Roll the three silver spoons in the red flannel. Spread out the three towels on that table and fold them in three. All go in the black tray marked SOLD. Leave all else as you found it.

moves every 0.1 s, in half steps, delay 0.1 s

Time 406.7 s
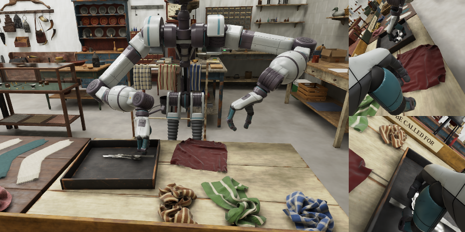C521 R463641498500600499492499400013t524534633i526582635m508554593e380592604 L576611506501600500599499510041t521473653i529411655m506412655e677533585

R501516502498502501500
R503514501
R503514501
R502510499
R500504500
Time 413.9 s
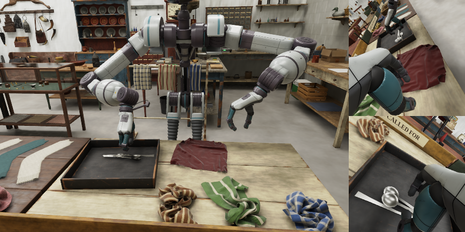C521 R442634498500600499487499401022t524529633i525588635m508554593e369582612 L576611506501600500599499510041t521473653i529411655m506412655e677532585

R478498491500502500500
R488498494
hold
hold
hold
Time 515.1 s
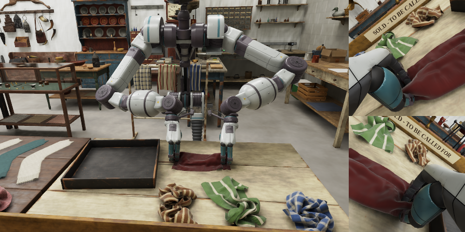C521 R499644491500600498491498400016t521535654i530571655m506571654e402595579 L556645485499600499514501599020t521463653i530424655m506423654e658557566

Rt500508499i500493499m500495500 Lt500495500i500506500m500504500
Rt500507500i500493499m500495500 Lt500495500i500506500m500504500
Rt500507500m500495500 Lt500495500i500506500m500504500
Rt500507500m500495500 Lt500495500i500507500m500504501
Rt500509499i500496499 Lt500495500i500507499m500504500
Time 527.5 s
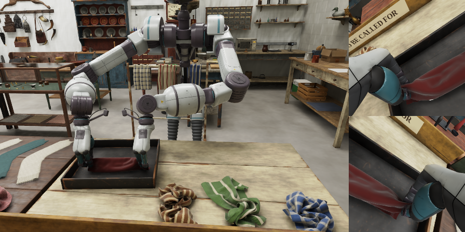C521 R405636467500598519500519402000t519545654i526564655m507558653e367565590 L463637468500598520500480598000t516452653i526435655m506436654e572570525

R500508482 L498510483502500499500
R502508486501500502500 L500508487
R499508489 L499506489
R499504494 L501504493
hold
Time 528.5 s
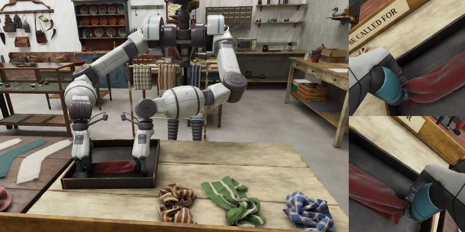C521 R405639463500598521500521402000t519545654i526564655m507558653e371567586 L463640463500598521500479598000t516452653i526435655m506436654e569570525

R499500498486500498500t502491499i503516500m499520501 L499500498487500500500t505512500i503483502m500486500
R498500496484500499500t501483500i502523501m500526503 L501500497485500501500t504521500i501479500m500479500
R499500498487500500500t501480500i501522500m500519501 L498500496487500500500t503523501i500476499m500481501
R501502497491500500500t500488500i501514499m500514500 L499502498491500500500t501513500i500487498
Ri500505499m500507500 L499500498496500500500t500504500i500495499
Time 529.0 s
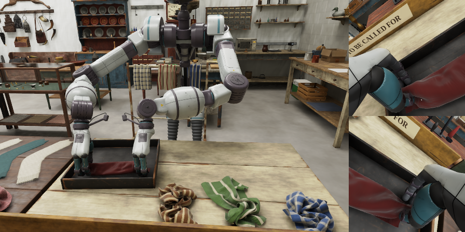C521 R405639462500600509500509400032t521531654i530584656m506582655e368568591 L463640462500600509500491600032t521469653i529416656m506417654e571571526

Rt500501500m500504500 Lm500498500
Rt500501500
Ri500499500
hold
hold
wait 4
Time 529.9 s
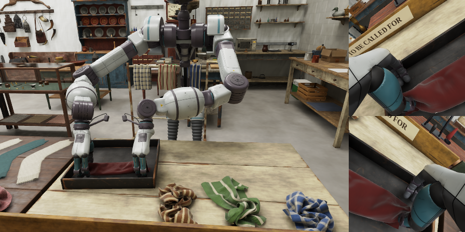C521 R405639461500600507500507400040t521528653i530588655m506588654e368568592 L463640462500600507500493600041t521473653i529411655m506412655e571571526

hold
R500498500
R501496502 L502494499500502500500
R499490503 L503488501
R499482503498500501500e491486504 L505480502498504501500
R500474504497500499500 L506474504497506499500
R500466509497500499500 L506466504496508500500e520480490
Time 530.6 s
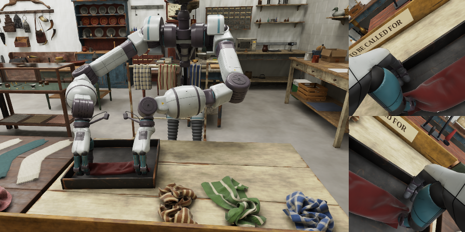C521 R405637462500600507500507400040t521528653i530588655m506588654e367567592 L463638462500600507502493600041t521473653i529411654m506412655e573570526

R503464510497498499500 L505462506498510501500e522478490
R502460508496498500500 L508458503498510501500e523480493
R499456507 L508454503496508500500e523478493
R500456509497498499500 L509456505496510500500
R502458508497498499500 L509458505497510499500
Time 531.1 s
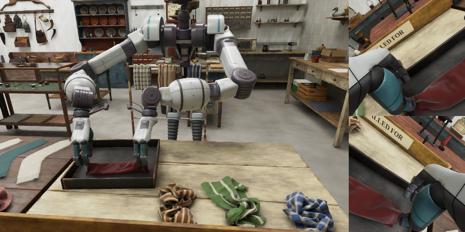C521 R406626464500600503501503400040t521528653i530588655m506588654e364563595 L466626463500600502511498599041t521473653i529411655m506412655e579565523

R501458506496498500500 L508458503498508501500
R501464506 L506460504498508501500
R501472506 L508470503498506501500
R500478504500498500500 L504478503500506500500
R499488503 L503488501
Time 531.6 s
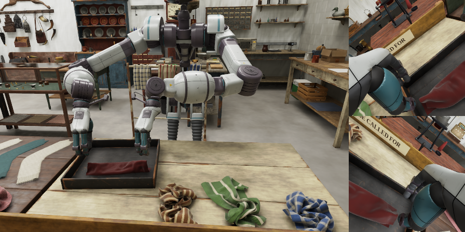C521 R406616466500600501503501400040t521528653i530588655m506588654e361559598 L468616464500600500518500598041t521473653i529411655m506412655e585561522

hold
R500500500
hold
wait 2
R502500499
hold
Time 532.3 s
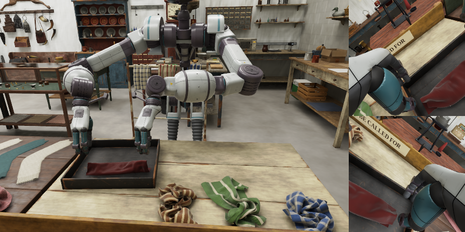C521 R406615466500600501504501400040t521528653i530588655m506588654e360558598 L468615464500600501519499598041t521473653i529411655m506412655e585560522

hold
hold
B501502500
B505508500
B511515500
L505502496 B517522500
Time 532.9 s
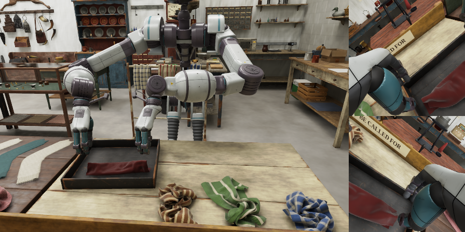C521 R407615465501600500504500400040t521528653i530588655m506588654e361558597 L469614463500600500519500598041t521473653i529411655m506412655e587560521

B521528500
L504504494500500500500 B523532500
B523532500
L499498503 B522530500
B519526500
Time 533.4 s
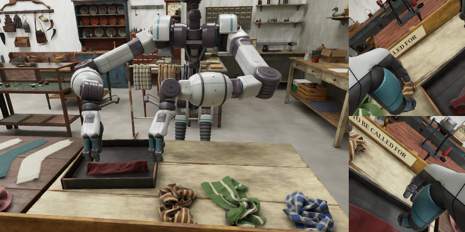C521 R423615451500600501504501400040t521528653i530588655m506588654e375558585 L485615448500600500519500598041t521473653i529411655m506412655e600560509

B515521500
B510514500
B505506500
hold
hold
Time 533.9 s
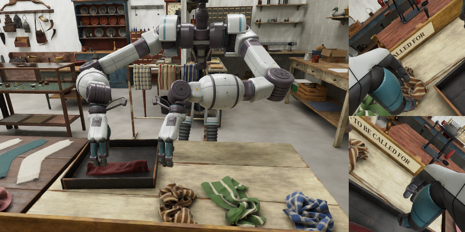C521 R430615444500600501504501400040t521528653i530588655m506588654e384558576 L492615441500600500519500598041t521473653i529411655m506412655e609560500

hold
hold
hold
hold
hold
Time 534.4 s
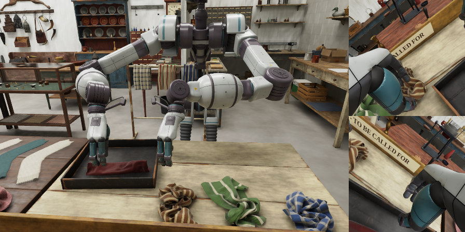C521 R430615444500600501504501400040t521528653i530588655m506588654e384558577 L492615442500600500519500598041t521473653i529411655m506412655e609560500

hold
R514502502500496500500 L513500500500506500500
R531502500500490500500 L530502499500512500500
R542504500500486500500 L544504499500518500500
R547502500500486500500 L547502500500520500500
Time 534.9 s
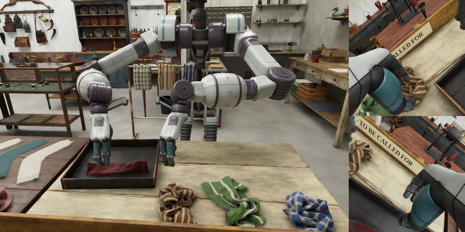C521 R434615445500600501509501400040t521528653i530588655m506588654e384559576 L495615442501600500525500597041t521473653i529411655m506412655e613560501

R550504502500484500500 L551502500500522500500
R555506502500482500500 L553504499501522502500e567484514
R557506503500482500500 L557504499501524502500
R561506502500480500500 L562504499500526500500
R565506502500478500500 L564504500502528499500
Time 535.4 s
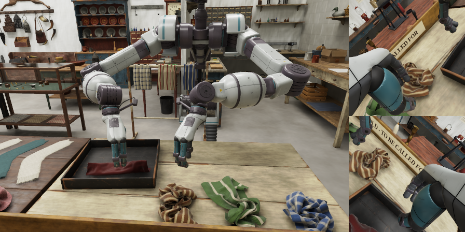C521 R447617445500600500523500403040t521528653i530588655m506588654e388562572 L508616442500600499543500590041t521473653i529411655m506412655e629557504

R567506501500478500500 L569504500503528501500
R569504500499478498500e520506473 L571504499501530502500
R572506501501478497500 L571506499501530502500
R572506503502476499500 L571504499502530499500
R575510504500476500500 L572504498502532499500e555470522
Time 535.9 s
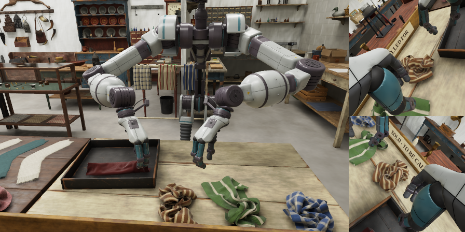C521 R467618445500600500544500410040t521528653i530588655m506588654e393564565 L528617441500600499568500573041t521473653i529411655m506412655e648552511

R574508502499476498500 L572504498501532502500e553470523
R574506502499476498500 L572504498501530502500
R574504502500476500500 L572504498502530499500
R572506503500476500500 L571504499502530499500
R572506501500478500500 L566504499502530499500
